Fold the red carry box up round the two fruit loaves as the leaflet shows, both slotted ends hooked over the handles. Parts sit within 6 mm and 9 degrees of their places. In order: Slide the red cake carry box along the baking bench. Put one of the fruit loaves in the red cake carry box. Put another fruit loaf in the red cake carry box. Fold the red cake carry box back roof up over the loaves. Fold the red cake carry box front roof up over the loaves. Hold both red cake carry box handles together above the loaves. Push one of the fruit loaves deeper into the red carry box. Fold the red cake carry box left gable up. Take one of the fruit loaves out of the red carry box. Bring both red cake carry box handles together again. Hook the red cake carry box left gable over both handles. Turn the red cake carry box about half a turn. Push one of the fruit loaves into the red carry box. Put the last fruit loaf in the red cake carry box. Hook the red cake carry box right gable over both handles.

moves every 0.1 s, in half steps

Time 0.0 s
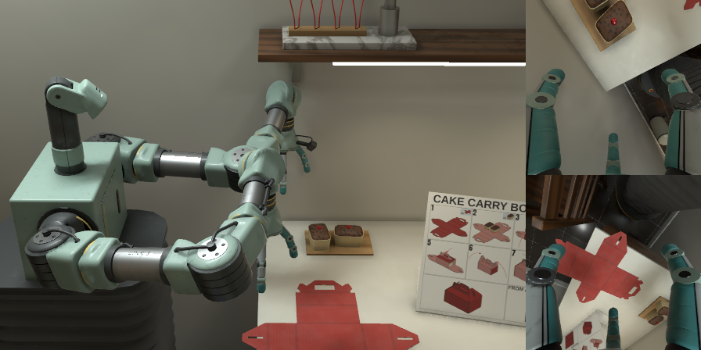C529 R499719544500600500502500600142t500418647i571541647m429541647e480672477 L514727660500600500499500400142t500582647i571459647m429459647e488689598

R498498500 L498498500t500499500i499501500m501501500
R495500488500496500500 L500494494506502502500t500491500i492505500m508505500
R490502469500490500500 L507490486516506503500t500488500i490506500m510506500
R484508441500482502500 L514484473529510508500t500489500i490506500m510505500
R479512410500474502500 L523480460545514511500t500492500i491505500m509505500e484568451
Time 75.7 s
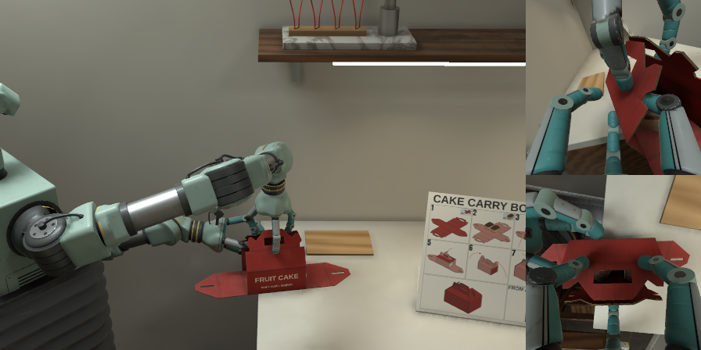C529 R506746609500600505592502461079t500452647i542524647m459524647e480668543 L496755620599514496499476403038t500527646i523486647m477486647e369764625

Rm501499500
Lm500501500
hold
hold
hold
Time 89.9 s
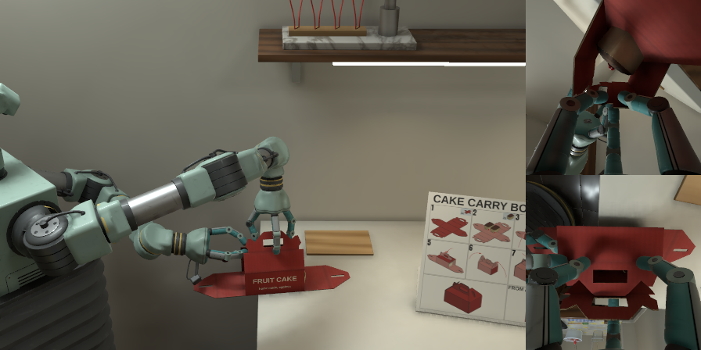C529 R507749606503597477592488463076t500454647i540523647m461523646e476672557 L487754608599514505485593535018t500517647i515491646m485492646e379734654

R496498502 L510492495438492497500
Rm500499501 L504492494422490496500e484550475
R496500502i500501500 L500490494414488495500e480554472
L498488496410488495500e478554468
R498500500 L498484496408486495500e479554464
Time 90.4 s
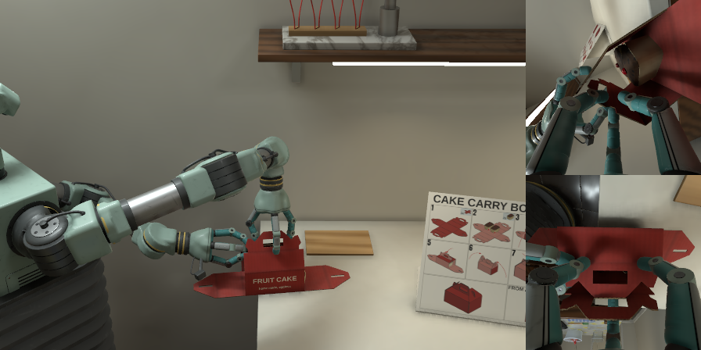C529 R507749607503597477592488463076t500454647i540524646m460523647e476672558 L489753607599514504486598489018t500517647i515492646m485492646e376744648

R498502500i501500500 L500482498408486493500e479554460
Rm502500500 L500482500408486493500m501500500
Ri501499500 L500482502410488493500
L500484504410488495500i500495501m502501500
Rm502499499 L500484506414488495500e485538457
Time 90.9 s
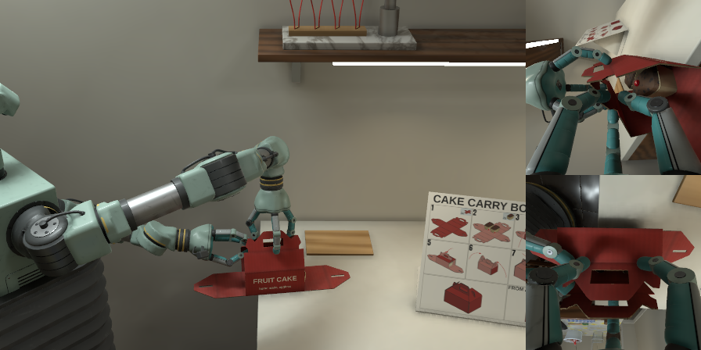C529 R507749607503597478592489463077t500454647i540523646m460523647e476672558 L489750606599514504494567426018t500517647i515495646m484490647e372755639

Rt500501500i500499501 L497486508422488496500i500494502m503502499e487532459
L497488508434490495500i499493502e491526465
L498492506456494497500
L498496504476496498500i499494501m503502499
Rm501500500 L498496502i499494500m503502499
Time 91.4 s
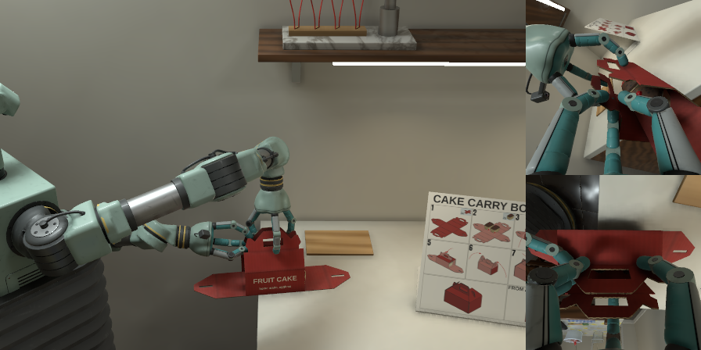C529 R507749607503597478592489463076t500453647i540523647m461522646e476672558 L489749607599514504500531405018t500517647i515492647m485491647e369760633

Rm500501500 L498498500502500500500m503503499
Rt500502500i499500500 L498500498526504502500
L496504496554508502500m502503498
L496506496576510504500
L494508496588512505500e518454554
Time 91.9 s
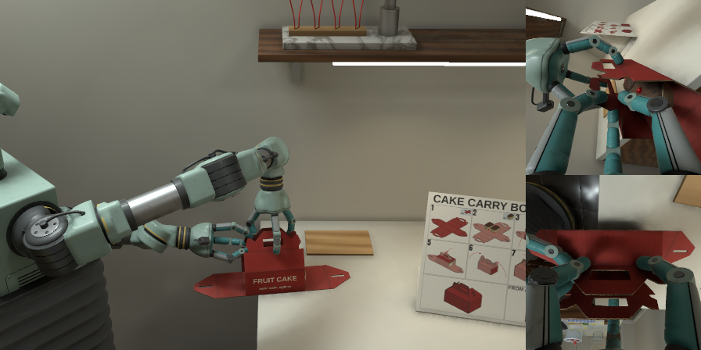C529 R507749607503597478592488463076t500454647i540523647m461523646e476673558 L489749607599514504498546411018t500517647i515490647m486492647e370758636

Rm500499500 L494508500590512505500e520448556
L492508501586512505500i499499500e518448554
Ri499501500 L484506503568510503500i498500499m500501500
Rm500500501 L472504500546508501500i498501499m499499501
Rt500499500 L458500497524504502500i498502499
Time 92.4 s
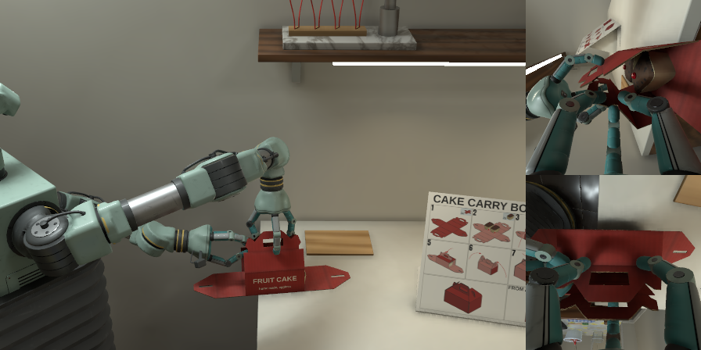C529 R507749607503597477592488463075t500455647i540523647m460523646e476673558 L487751607599514505490588454018t500517647i515488647m487493646e373750646

Ri499501500 L448498494i498502499m499498501
L446496492500500500500i498502499
L450496492488498499500i500502499e469520506
Rm501499500 L465494485462494497500i501502500e473532482
L479492480434490497500e475546458
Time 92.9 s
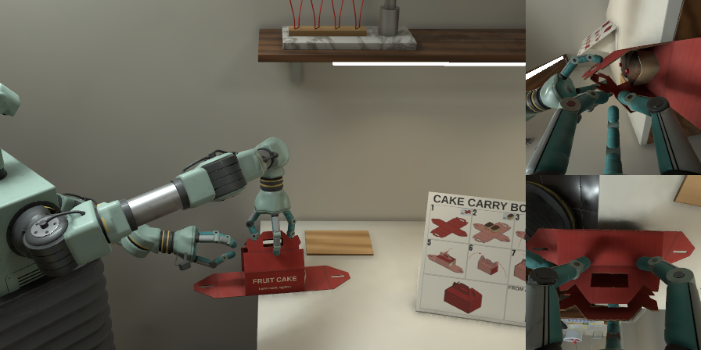C529 R507749607503597477592488463076t500454647i540523647m460523647e476673558 L478751605599514505490587452017t500517647i514491646m486492647e367754647

L492492473412488495500e479558434
L498492472404486495500e482560420
Rm501499499 L502490472402486495500e485556413
Rm502499499 L502490474400486494500e487552407
L502490474400486494500e487544405
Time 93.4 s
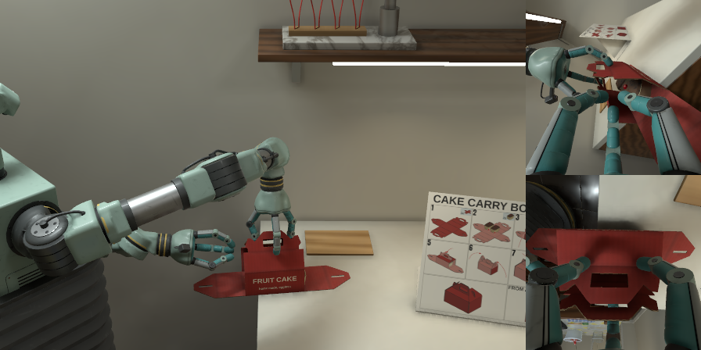C529 R507749607503597477592488463076t500454647i539523646m460523647e476673558 L478750600599514504498539408017t500517647i515492646m486492647e363765631

Ri500500501 L502492474400486494500e496530423
L504490474402486495500e504514450
L504492474404486495500e510502471
L504492478418486496500e512500479
L501492482434490495500e511498487
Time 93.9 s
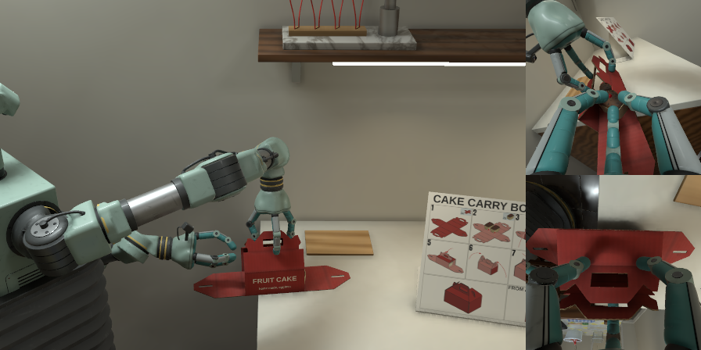C529 R507749607503597477592488463075t500454647i539523647m461523646e476673558 L479749595599514504507477403017t500517647i515492646m486492647e363769620

L499494488458494497500e506498494
Ri500500499 Le504496500
hold
Ri500500499
Rm500500501
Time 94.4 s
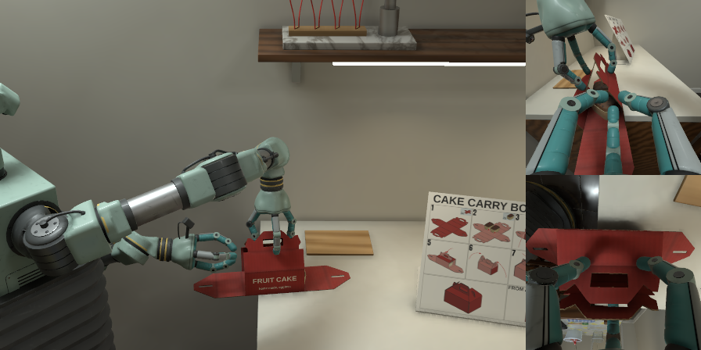C529 R507749607503597477592488463075t500454647i540523646m461523646e476673558 L479748593599514504510455411017t500517647i515492647m486492647e363769619

hold
hold
Rm501500500
hold
hold
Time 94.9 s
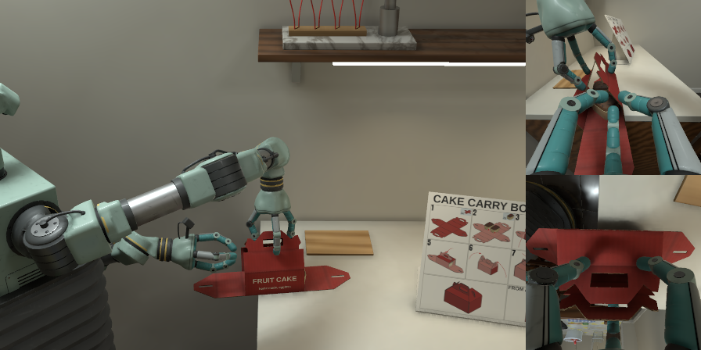C529 R507749607503597477592488463076t500454647i540523646m460523647e476673558 L479748593599514504510455411017t500517647i515492647m486492647e363769619

hold
Rm501500499
hold
hold
Ri500500501
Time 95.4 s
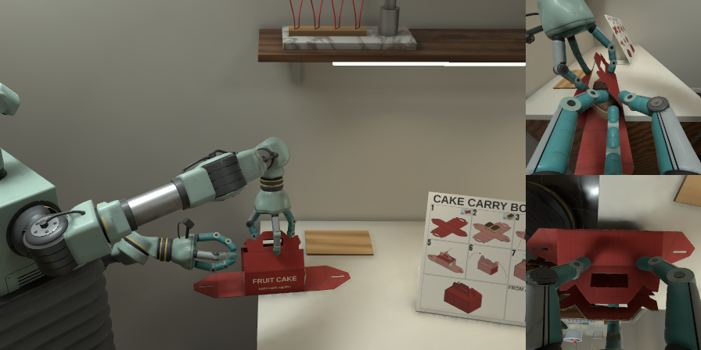C529 R507749607503597477592488463076t500454647i540523646m460523646e476673558 L479748593599514504510455411017t500517647i515492647m486492647e363769619

hold
L501498508502500500500
L509498517506502500500e505496508
Rm501499500 L522498524508504501500e512494501
L535496521508504501500e521492490
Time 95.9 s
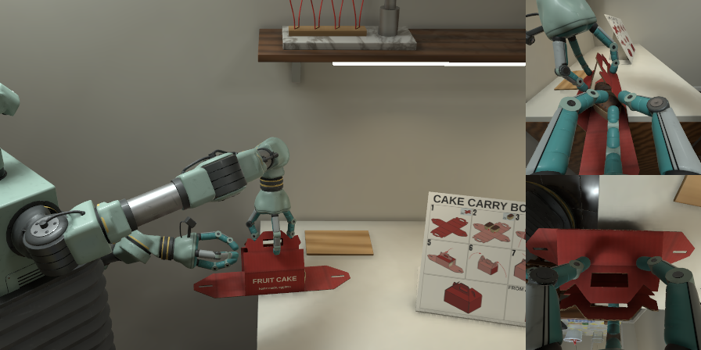C529 R507749607503597477592488463076t500454647i540523647m460523646e476673558 L481749595599514504510457410017t500517647i515492646m486492647e364769619

L543496515508502501500e528488480
Ri501500500 L545496509508502499500e531484482
R496496500500502500500 L536496507518502499500e529482494
Rm501499501 L526494506536504501500e527478516
R496498500500504500500 L514490505554508502500
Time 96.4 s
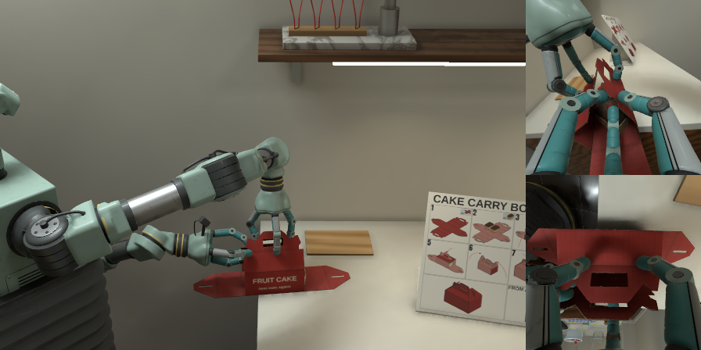C529 R507749607503597477592488462076t500454647i540522647m460523646e476673558 L489748597599514503508467406017t500517647i515492646m486492647e369766617

R496498500i500500499 L506488504570510503500
R496498500 L500488504578510502500
R496498500500502500500i500501499 L498490500580512502500
R496498498502502500500 L498490496574510502500e524458558
R496498496506502500500m502499499 L498490494566510503500
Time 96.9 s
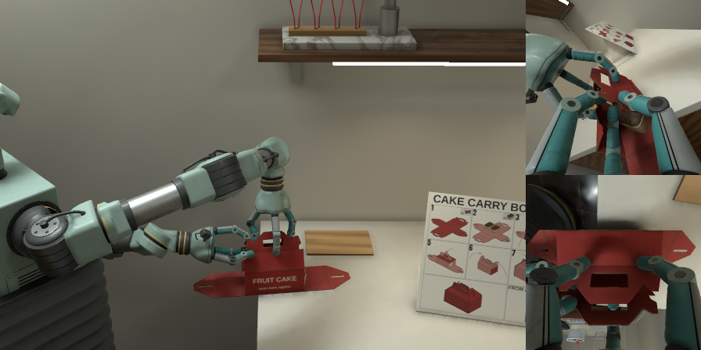C529 R507749607503597477591489461077t500454647i540522646m459524647e476673558 L491747598599513503501519402017t500517647i514491646m486492647e373759628

R496500494510502501500m502498499 L498492494556508502500
R497502492514500501500i499501501m503498499 L499498492548508502500
R497502492516500501500 L499502492542506501500i502502500
R497502492518500501500m504497500 L499506492538506503500t500499499i503503500
R499504492520500502500 L499508492534504503500i502504500
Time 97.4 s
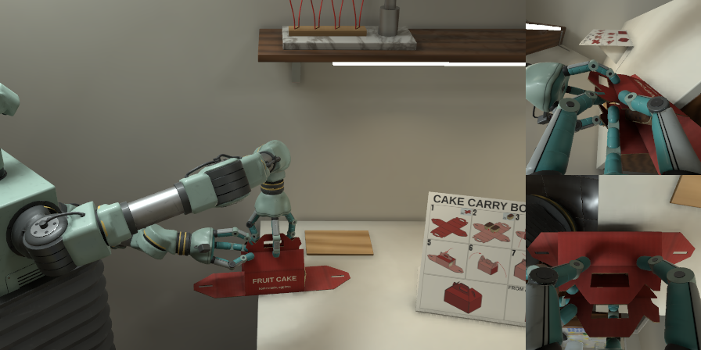C529 R507749606502599486591493460078t500454647i541523647m459524646e479672551 L491747596599513503496551414019t500517647i515488647m485492647e376754634

R499506492520500504500 L500510494530504502500i502506500
R499506492518500503500i498501500m504497500 L500510494526504502500m500499500
R499504492516500503500 L500510494522504502500i500508499
R498504496512500503500m504497500 L500508494516502501500i500509499e508488507
Rm504498500 Li499510498m500498500
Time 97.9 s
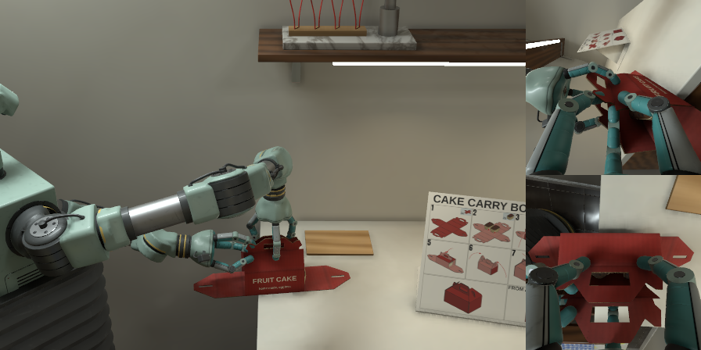C529 R507750605501600498591499459076t500454647i541523647m460523646e482674542 L491748595599513503494566425020t500516646i516486648m485493646e378752636

Rm504498500 Li499511498
Lt500501500i499512498
Ri497501500 L498506498482498501500t500501501
R496502500 L498508500456496501500i500513498m499497501
L498512500430492499500t500501501i500514498e479540462
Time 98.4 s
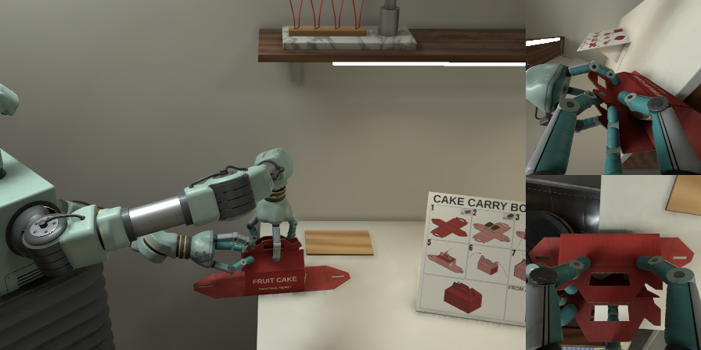C529 R507750605500600500591500459076t500454647i540523646m460522646e482674541 L491748595599513504495560420019t500517646i515488647m486491646e377753634

L496514500414490497500i500514497m499499500e474548450
Ri499500501 L496514498410488497500i498513497m500501500e474548442
Rm504499501 L494514498414488497500i497512496e475546438
L486510495430490499500i495510496e474540448
Ri500499500 L476508494448492498500i494509496e471534462
